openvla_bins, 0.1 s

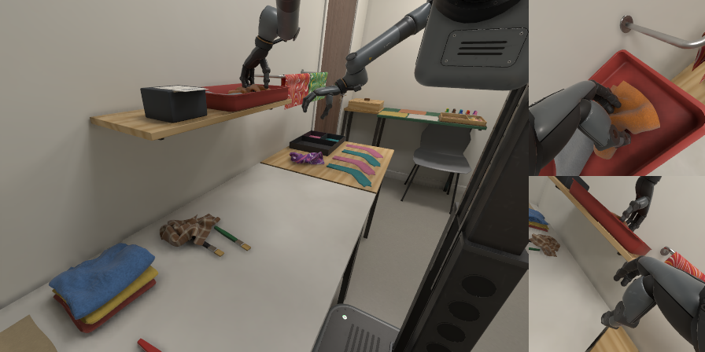R 218 -277 1028, -35 83 43, -93 -34 -11, 67, tips 17 5 123, 27 88 124, 6 89 124, -16 88 121. L -22 -355 928, 13 94 32, 78 10 -61, 52, tips 17 -12 124, 27 -81 125, 6 -80 125, -16 -81 122. Base. Camera 1317, 2 -90 -43

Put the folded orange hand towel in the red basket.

128 128 128 128 128 128 177 128 128 128 128 128 128 128 128 128 128 128 128 127 127 127 129 128 129 153 128 128 128 128 129 128 128 128 128 128 128 128 128 128 128
